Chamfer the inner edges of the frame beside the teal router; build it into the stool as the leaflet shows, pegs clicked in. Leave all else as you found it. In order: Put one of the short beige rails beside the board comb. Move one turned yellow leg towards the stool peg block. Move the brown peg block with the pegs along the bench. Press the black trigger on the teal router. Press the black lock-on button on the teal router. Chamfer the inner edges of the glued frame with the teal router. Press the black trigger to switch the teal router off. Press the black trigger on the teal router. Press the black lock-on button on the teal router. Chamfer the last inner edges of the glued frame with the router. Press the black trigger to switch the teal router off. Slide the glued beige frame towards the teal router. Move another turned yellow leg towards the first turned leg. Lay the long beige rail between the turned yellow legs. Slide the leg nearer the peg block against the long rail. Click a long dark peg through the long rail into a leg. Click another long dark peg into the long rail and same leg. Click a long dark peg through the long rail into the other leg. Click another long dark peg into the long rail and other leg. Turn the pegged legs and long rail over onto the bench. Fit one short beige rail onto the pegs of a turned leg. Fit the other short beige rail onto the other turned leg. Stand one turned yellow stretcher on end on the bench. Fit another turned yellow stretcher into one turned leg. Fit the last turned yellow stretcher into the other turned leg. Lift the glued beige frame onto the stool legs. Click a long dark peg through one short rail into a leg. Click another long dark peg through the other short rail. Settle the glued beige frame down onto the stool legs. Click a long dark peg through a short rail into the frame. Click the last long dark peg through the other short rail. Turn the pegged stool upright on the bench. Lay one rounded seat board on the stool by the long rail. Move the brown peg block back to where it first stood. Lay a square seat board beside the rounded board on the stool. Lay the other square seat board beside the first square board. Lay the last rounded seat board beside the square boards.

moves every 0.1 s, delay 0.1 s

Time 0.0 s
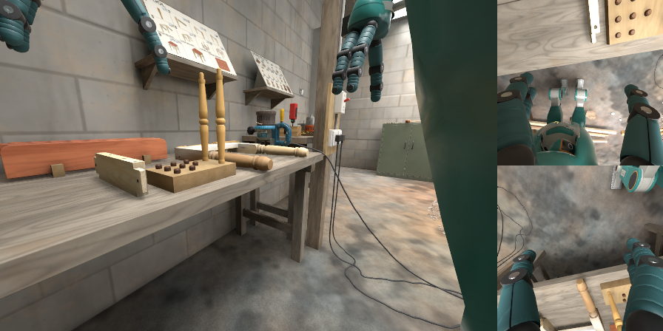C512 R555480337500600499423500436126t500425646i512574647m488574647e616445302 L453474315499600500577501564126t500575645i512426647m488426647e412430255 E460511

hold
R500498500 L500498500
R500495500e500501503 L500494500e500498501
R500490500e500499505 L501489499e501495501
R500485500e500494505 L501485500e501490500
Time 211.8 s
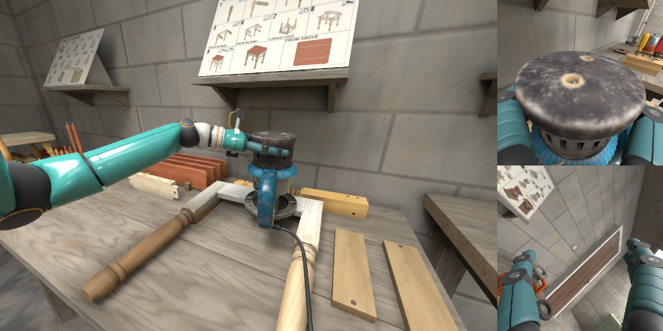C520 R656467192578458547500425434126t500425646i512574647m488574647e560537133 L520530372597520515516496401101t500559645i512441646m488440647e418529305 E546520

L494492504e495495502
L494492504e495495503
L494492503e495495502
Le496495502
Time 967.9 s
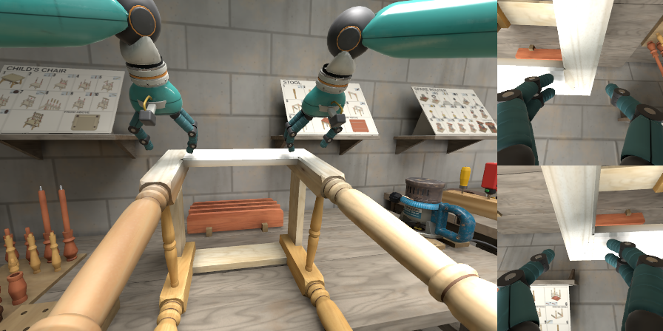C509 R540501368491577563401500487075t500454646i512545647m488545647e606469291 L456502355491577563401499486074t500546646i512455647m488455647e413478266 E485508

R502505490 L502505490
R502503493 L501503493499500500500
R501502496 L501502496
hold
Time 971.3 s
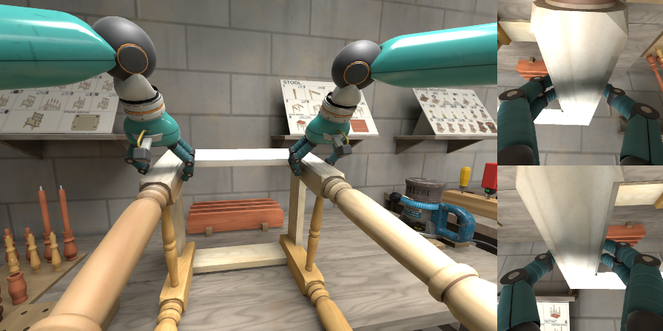C509 R541515364492579561401501486059t500461646i512538647m488537647e610475290 L457517349491579561401500486059t500538646i512462647m488463647e409487263 E485508

Rt500505500i500495500m500495500 Lt500495500i500505500m500505500
Rt500505500i500495500m500495500 Lt500495500i500505500m500505500
Rt500505500i500495500m500494500 Lt500495500i500505500m500505500
Rt500501500i500499500m500499500 Lt500499500i500501500m500501500
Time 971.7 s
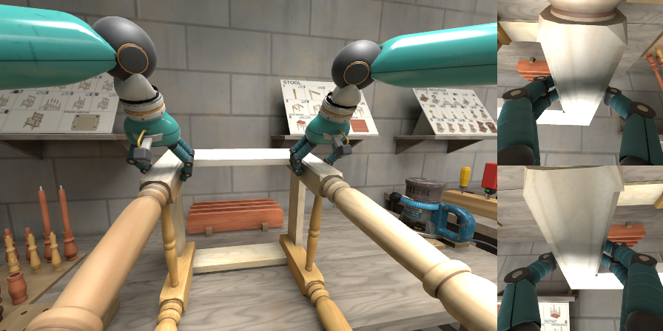C509 R541515364492579561401500486050t500467646i512533647m488533647e610475290 L457517349492579561401500486049t500533646i512467647m488467647e409487263 E485508

Rt500512497i500490498m500490498 Lt500488497i500509498m500509498
Rt500524492i500481495m500481495 Lt500477492i500518495m500518495
Rt500532488i500475492m500475492 Lt500468488i500525493m500525493
hold
Rt500531488i500475492m500474492 Li500526493m500526493
Ri500475493
hold
L500500500500499500500
hold
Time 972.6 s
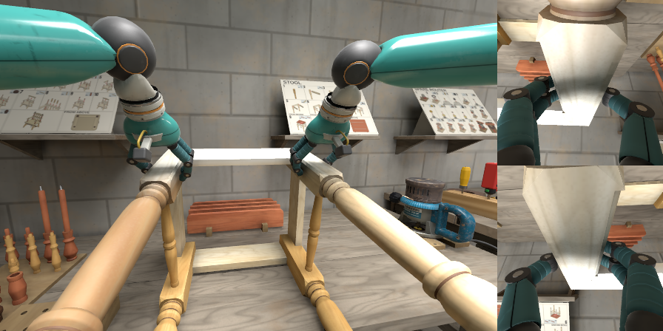C509 R541515364492579561401500486046t500469645i512532646m488531646e610475290 L457517349492579561401500486045t500531645i512468646m488468646e409487263 E485508

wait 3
L500499500
R500499500 L500499501
R500499501 L500499502
R500499503 L500499502
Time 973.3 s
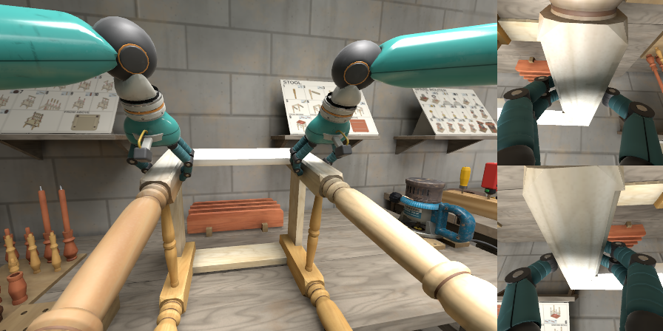C509 R541515364491579561401500486046t500469645i512532646m488531646e610475290 L457517349491579561401500486045t500531645i512468646m488468646e409487263 E485508

R499499503 L499499503
R499499503 L499499504
R499499504 L499499504
R500499504 L499499503
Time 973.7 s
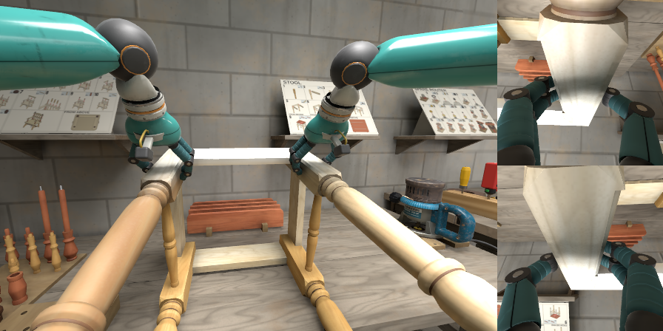C509 R541515365492579561401500486046t500469645i512532646m488531646e609475290 L456517350491579561401500486045t500531645i512468646m488468646e410487263 E485508

R500499503 L499498503
R500499503 L499498503
R499498504 L499498504
R499499504 L499498504
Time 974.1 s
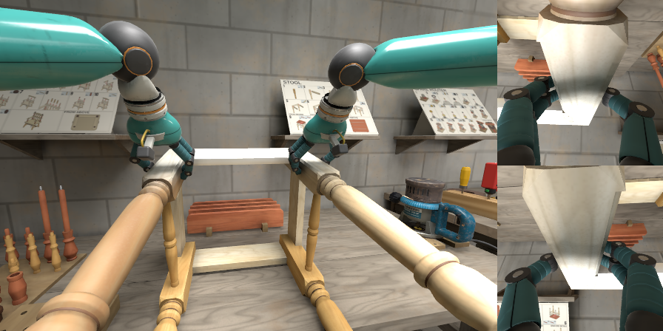C509 R540515366491579561401500486046t500469645i512532646m488531646e608475291 L456517352491579561401500486045t500531645i512468646m488468646e411487264 E485508

R500499504e498496501 L500498505
R500499504 L500499505
R500500505 L499499505
R499500505 L499499505
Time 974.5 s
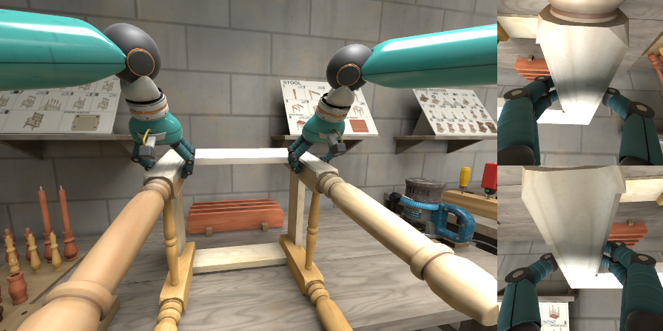C509 R540515368491579561401500486046t500469645i512532646m488531646e607474291 L456516353491579561401500486045t500531645i512468646m488468646e412486264 E485508

hold
R500500503 L500500503
hold
hold
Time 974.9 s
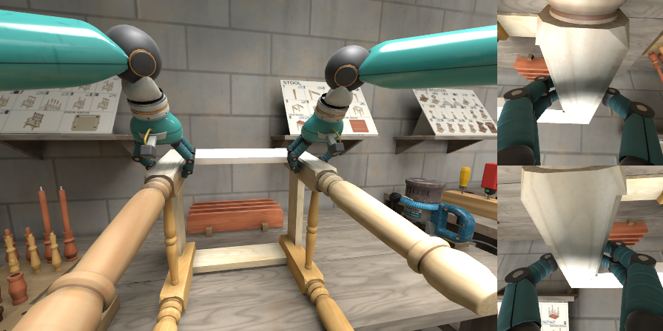C508 R540514369491579561401500486046t500469645i512532646m488531646e607474292 L456516354491579561401500486045t500531645i512468646m488468646e412486265 E485508

L499500502
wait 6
R499499501 L499499501
hold
hold
R500499501 L500498501
hold
hold
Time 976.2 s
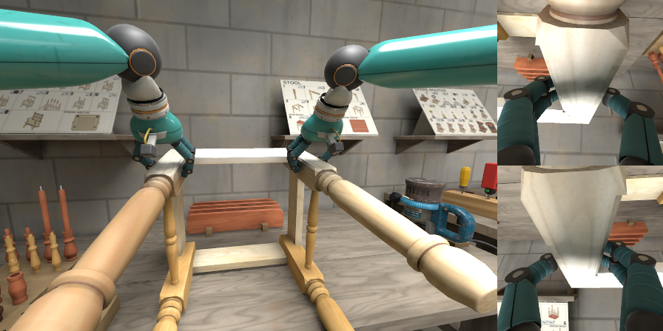C509 R540514369491579561401500486046t500469645i512532646m488531646e606474292 L456516354491579561401500486045t500531645i512468646m488468646e412486265 E485508

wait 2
R500498500
hold
L500498501
L499497501
R500497501
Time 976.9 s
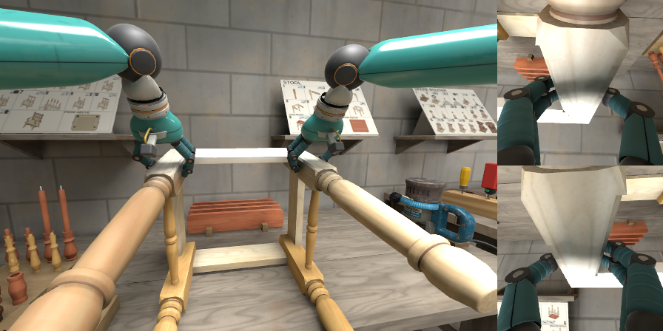C509 R540514369491579561401500486046t500469645i512532646m488531647e607474292 L456516354491579561401500486045t500531645i512468646m488468646e412486265 E485508

hold
L500498501
hold
hold
